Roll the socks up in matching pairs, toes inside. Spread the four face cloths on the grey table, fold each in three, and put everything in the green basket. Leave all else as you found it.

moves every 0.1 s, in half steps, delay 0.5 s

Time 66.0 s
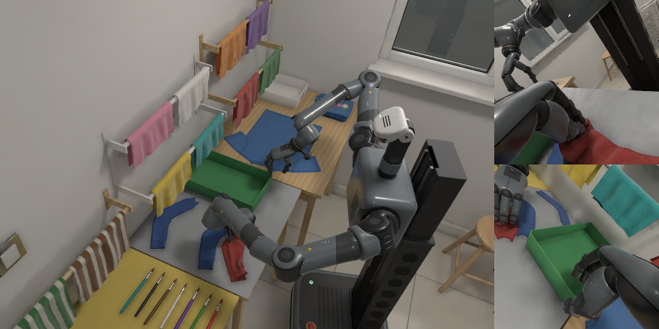C544 R550808560500600500400500507039t517519623i526575624m506575624r485575621e639728612 L520833499525595517421531447000t516461624i524451624m506449626r487452621e544771421

L505500504499498503500t502487496i500503498m500503497r500496500
L505498501498496504500t501503499i501492500m500493499r499490500
L505498501t501500500i500496500m500498499r500495500
L504496502499498503500t501506500i501491499m500493499r499492500
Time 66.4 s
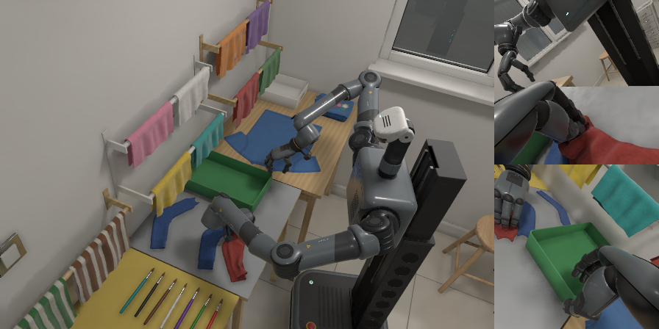C544 R550808560500600500400500507039t517519623i526575624m506575624r485575621e639728612 L520835500526595516420530449000t516461624i524451624m506449626r487452621e544771424

L504494502498496504500t501504501i500496500m500497500r500497500
L503490501495492507500t500508500i501492500m500492500r499492500
L502486499493490511500t500503500i500498501m500498500r500497500
L501482497493488511500t500507500i501493500m500493500r499493500
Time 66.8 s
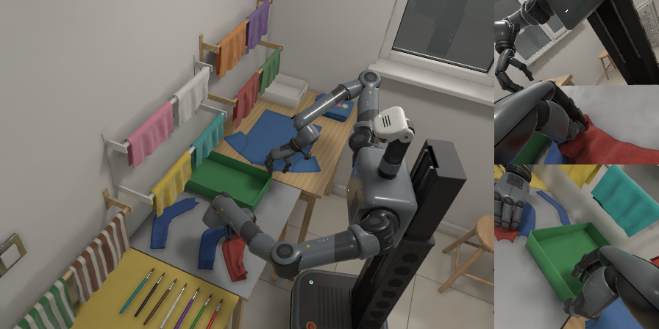C544 R550808560500600500400500507039t517519623i526575624m506575624r485575621e639728612 L521835501524596516420528447000t516461623i524446624m506445625r487445621e544770422

L499480498493488511500t500502500i500498500m500498500r500498500
L499482498491488512500t500507500i501493500m500493500r499493500
L500486500490488510500t500502500i500499500m500499500r500498500
L504490502487488514500t500507500i501494500m500494500r499493500
